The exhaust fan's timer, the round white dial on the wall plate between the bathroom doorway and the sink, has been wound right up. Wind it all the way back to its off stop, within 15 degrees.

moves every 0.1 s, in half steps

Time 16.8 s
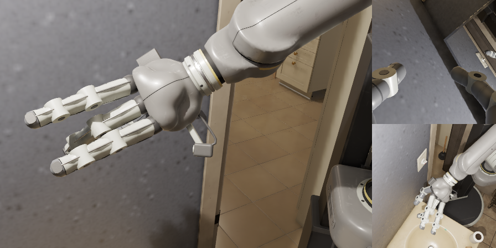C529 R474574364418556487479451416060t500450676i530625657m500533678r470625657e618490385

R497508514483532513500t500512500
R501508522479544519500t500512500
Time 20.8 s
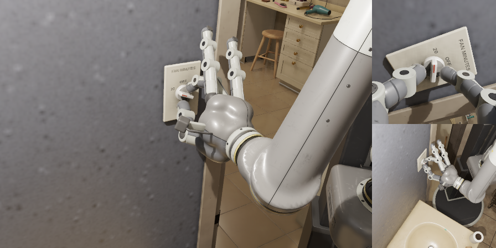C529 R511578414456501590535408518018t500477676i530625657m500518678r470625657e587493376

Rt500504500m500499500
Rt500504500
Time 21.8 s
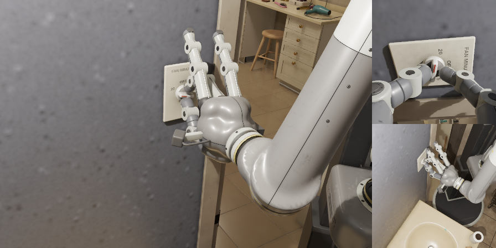C529 R511578414456501590504400503009t500484676i530621660m500517678r470621659e587493376

R500500502541498416500t500508496i500492506m500485494r500492506
R500500502541500416500t500507497i500492506m500487495r500492506
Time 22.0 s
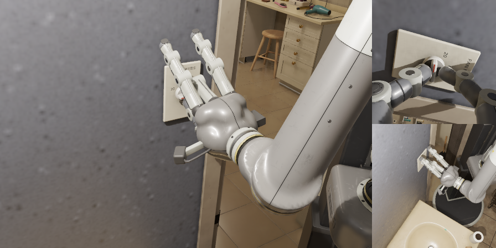C529 R511578414455501589472405487009t500484675i530617663m500516678r470616664e587493376

R500502502543500416500t500504499i500492506m500493498r500492505
R500502502544500414500i500493504r500494504
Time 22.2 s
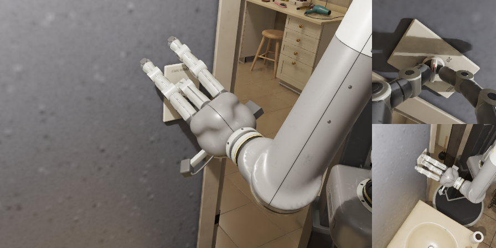C529 R511578414455500589443423472010t500484676i530612667m500517678r470612667e587493375

R500500504542500414500i500497502r500497502
R500500504541500416500t500504498r500501500e502500506
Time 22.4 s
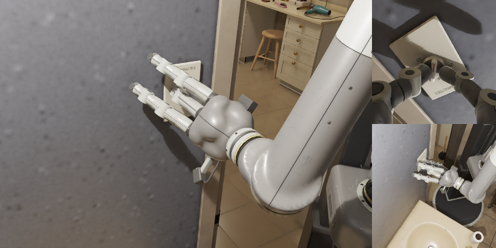C529 R511578414455500589426444463010t500484676i530609669m500517678r470609669e587493375

R500500504541500416500i500503498r500502499
R500500504543502416500
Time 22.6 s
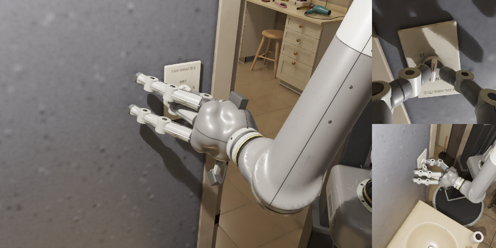C529 R511578414455501589412486455010t500484676i530610669m500517678r470610668e588493375

R502500504543502416500
R500500504541500416500r500502499
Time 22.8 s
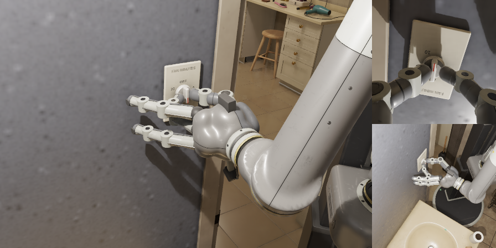C529 R511578414455501589413523456010t500484676i530611668m500517678r470610668e587493375

R500498504541500416500i500501499
R502498504543500416500
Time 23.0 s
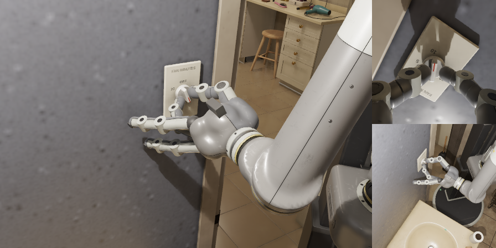C529 R511578414455501589427557462010t500484675i530611667m500517678r470612667e588493375

R500500504543500416500
R500500504543500416500
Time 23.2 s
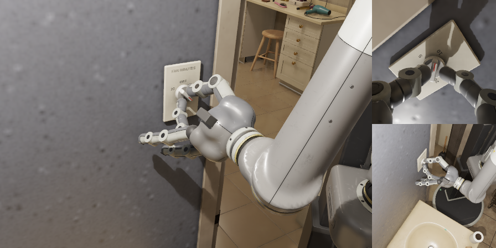C529 R511578414455501589451583474009t500484675i530612667m500517678r470612667e588493374

R500498504543500418500
R500498504543500418500
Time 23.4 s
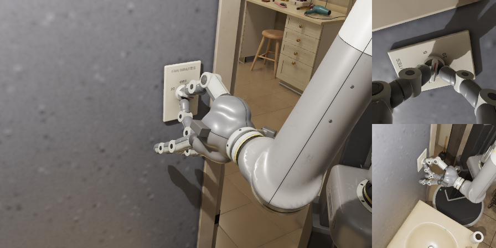C529 R511578414455501589481598489009t500485675i530612667m500517678r470612667e588493374

R500498504543500416500
R500498504543500416500
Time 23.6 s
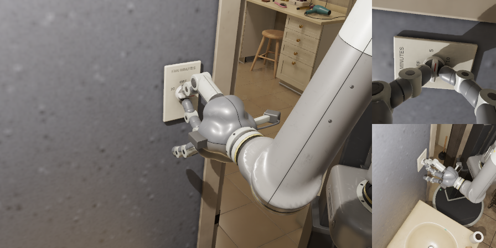C529 R511578414456502590514599505009t500485675i530612667m500517678r470612667e589493374

R500498504543500418500
R500500502543498418500
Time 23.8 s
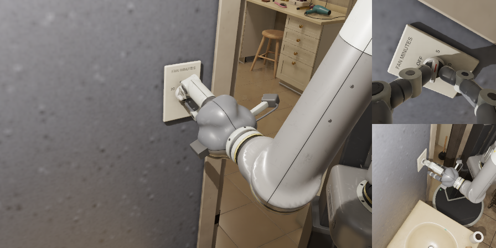C529 R511578414456502590545587521009t500485675i530612667m500517678r470612667e589493373

R500500502543498416500
R500498502543498416500t500504499m500492497e496502502
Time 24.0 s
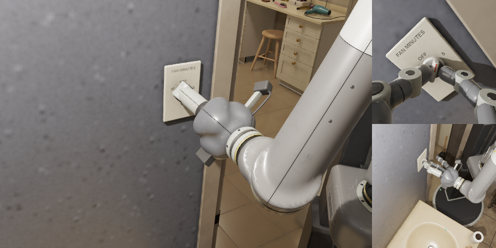C529 R511578414456502590570563534006t500485675i530612667m500514677r470612667e589493373

R500500502541498424500t500505499i500498501m500493498r500499500
R500500502535500433500t500506498i500497502m500492497r500498501
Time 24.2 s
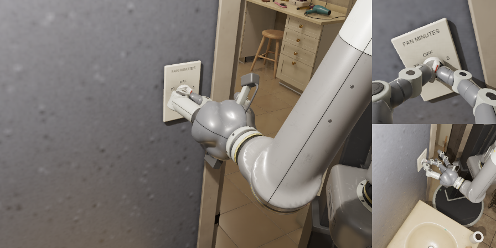C529 R511578414455501589585532542005t500485675i530611667m500514677r470612667e588493373

R500500502528500447500i500495503m500491497r500496502
R500500502522500459500t500508497i500495503m500490496r500494504
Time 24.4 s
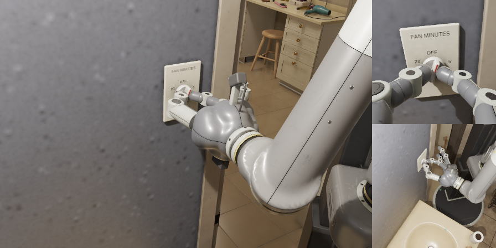C529 R511578414456501590589514544005t500485675i530610668m500513677r470611668e588493373

R500500502515500471500i500494504m500489495r500493504
R500500502511500480500t500509497i500495503m500488495r500493504
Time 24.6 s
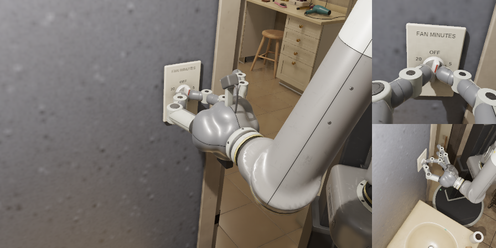C529 R511578414456501590589495544004t500486675i530606670m500513677r470606670e588493373

R500498502504500490500t500510496i500494504m500487494r500494503
Ri500494503m500486494r500494503
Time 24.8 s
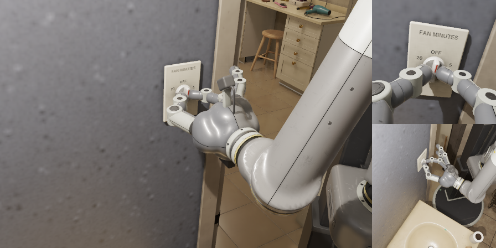C529 R511578414455501589589490544004t500486675i530604672m500513677r470603672e588493373

Rt500510496i500494503m500485494r500494503
hold
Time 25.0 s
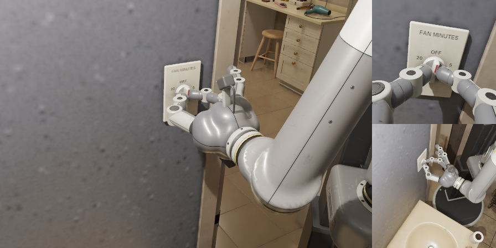C529 R511578414455501589589489545004t500486675i530599674m500513677r470599674e589493373

Ri500496502r500496502
hold
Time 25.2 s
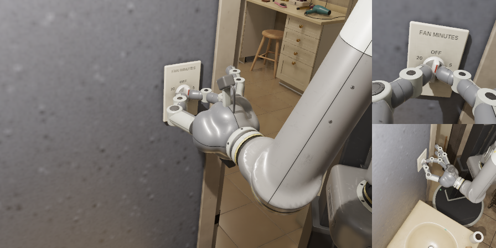C529 R511578414455501589589489545004t500486675i530597675m500513677r470597675e589493373

Rt500508497m500488495
Rt500503499i500501500m500496498r500501500
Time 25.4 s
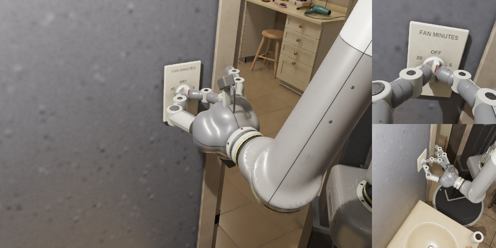C529 R511578414455501589589489545004t500486675i530596676m500513677r470596676e589493373

Rt500499500i500502499m500501500
Rt500498500m500502500r500501499
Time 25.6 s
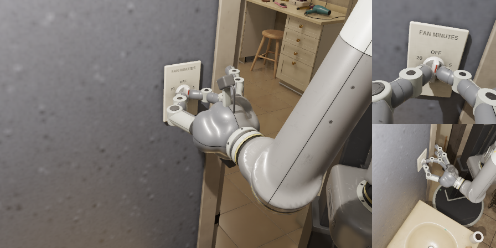C529 R511578414455501589589489545005t500485675i530597676m500514677r470597676e589493373

R500500502t500496500m500503500
Rt500496500m500504500
